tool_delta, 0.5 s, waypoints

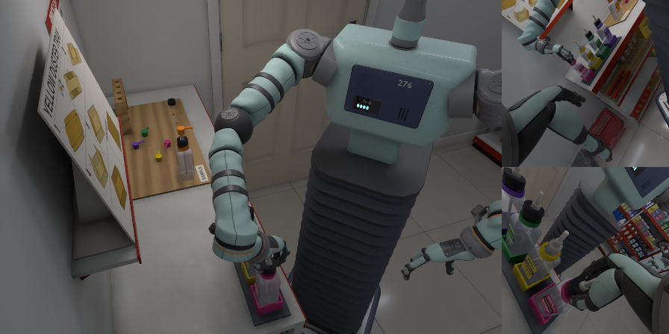R 52 710 490, 0 100 0, 82 0 57, 30, tips 12 16 105, 18 59 106, 3 58 106. L 401 697 464, 0 100 0, 100 0 4, 81, tips 13 10 103, 18 -89 104, 3 -90 105. Base. Camera 879, 1 65 76, 100 -1 0

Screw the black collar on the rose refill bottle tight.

R501499501500500617482t504533488i499479493m500491496 L501499500500500500500 B500500500
